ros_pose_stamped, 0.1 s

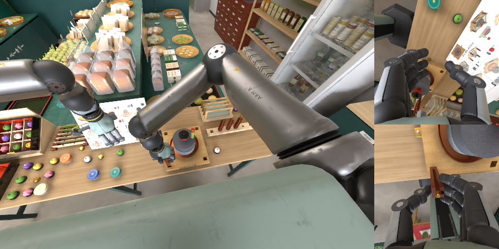R 352 55 174, 1 -9 -100, 1 -100 9, 17, tips 0 -17 145, 23 13 145, 0 17 147, -23 13 145. L 447 252 307, -1 -1 -100, 94 34 -1, 31, tips 0 25 145, 23 -24 146, 0 -24 146, -23 -23 146. Base. Camera 125 -11 804, 54 -11 -83, -19 -98 0
right_pose: {position: {x: 0.3520, y: 0.0549, z: 0.1741}, orientation: {x: 0.999, y: 0.004, z: 0.004, w: 0.046}}
right_gripper: {position: 0.0171}
right_thumb: {thumb_x: 0.0000, thumb_y: -0.0175, thumb_z: 0.1447}
right_index: {index_x: 0.0230, index_y: 0.0129, index_z: 0.1453}
right_middle: {middle_x: 0.0000, middle_y: 0.0173, middle_z: 0.1468}
right_ring: {ring_x: -0.0230, ring_y: 0.0132, ring_z: 0.1453}
left_pose: {position: {x: 0.4465, y: 0.2517, z: 0.3070}, orientation: {x: -0.573, y: -0.819, z: 0.005, w: 0.002}}
left_gripper: {position: 0.0311}
left_thumb: {thumb_x: 0.0000, thumb_y: 0.0250, thumb_z: 0.1449}
left_index: {index_x: 0.0230, index_y: -0.0236, index_z: 0.1464}
left_middle: {middle_x: 0.0000, middle_y: -0.0238, middle_z: 0.1464}
left_ring: {ring_x: -0.0230, ring_y: -0.0234, ring_z: 0.1463}
base: {forward: 0.0000, left: 0.0000, turn_left: 0.000}

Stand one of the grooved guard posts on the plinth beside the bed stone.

right_pose: {position: {x: 0.3496, y: 0.0536, z: 0.1694}, orientation: {x: 0.999, y: 0.004, z: 0.004, w: 0.046}}
right_gripper: {position: 0.0022}
right_thumb: {thumb_x: 0.0000, thumb_y: -0.0128, thumb_z: 0.1433}
right_index: {index_x: 0.0230, index_y: 0.0132, index_z: 0.1450}
right_middle: {middle_x: 0.0000, middle_y: 0.0090, middle_z: 0.1440}
right_ring: {ring_x: -0.0230, ring_y: 0.0134, ring_z: 0.1450}
left_pose: {position: {x: 0.4466, y: 0.2517, z: 0.3070}, orientation: {x: -0.573, y: -0.819, z: 0.005, w: 0.002}}
left_gripper: {position: 0.0315}
left_thumb: {thumb_x: 0.0000, thumb_y: 0.0252, thumb_z: 0.1449}
left_index: {index_x: 0.0230, index_y: -0.0237, index_z: 0.1463}
left_middle: {middle_x: 0.0000, middle_y: -0.0239, middle_z: 0.1463}
left_ring: {ring_x: -0.0230, ring_y: -0.0228, ring_z: 0.1466}
base: {forward: 0.0000, left: -0.0001, turn_left: 0.000}
